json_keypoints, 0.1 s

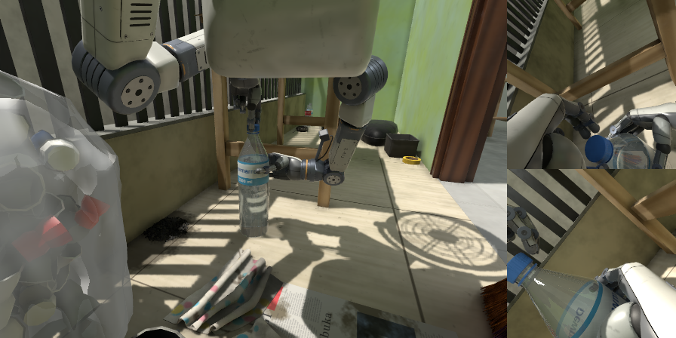R 155 -219 209, 68 74 0, 74 -68 1, 76, tips 15 2 125, 21 92 126, 4 93 125, -13 92 122, -28 93 108. L 156 -220 324, 0 1 -100, -27 96 1, 38, tips 15 -20 125, 24 -73 125, 6 -74 125, -10 -40 66, -22 -40 59. Camera -92 381 427, 36 -87 -33, -93 -38 -1
{"right": {"points": [73.9, -307.2, 209.4, 119.8, -186.5, 208.5, 190.2, -251.2, 209.1], "thumb": [15.0, 1.8, 124.7], "index": [20.9, 92.2, 125.7], "middle": [3.9, 92.7, 125.4], "ring": [-12.7, 92.2, 121.9], "little": [-27.9, 92.8, 107.9]}, "left": {"points": [155.8, -221.0, 443.5, 147.8, -192.1, 323.7, 163.7, -248.1, 323.3], "thumb": [15.0, -20.2, 124.5], "index": [23.6, -73.1, 125.4], "middle": [6.3, -73.8, 125.3], "ring": [-10.3, -40.0, 66.3], "little": [-21.7, -39.6, 59.0]}}

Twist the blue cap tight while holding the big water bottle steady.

{"right": {"points": [73.9, -307.4, 209.2, 125.3, -191.7, 208.6, 184.8, -246.3, 208.9], "thumb": [14.2, 18.7, 124.7], "index": [20.1, 84.3, 126.1], "middle": [4.0, 88.8, 125.3], "ring": [-12.6, 88.2, 122.4], "little": [-27.9, 92.1, 108.7]}, "left": {"points": [154.9, -220.9, 442.5, 150.5, -204.7, 322.6, 159.0, -235.2, 322.4], "thumb": [15.0, -32.2, 124.5], "index": [23.6, -61.1, 125.4], "middle": [6.3, -61.8, 125.3], "ring": [-10.4, -40.0, 65.6], "little": [-21.0, -39.7, 58.7]}}
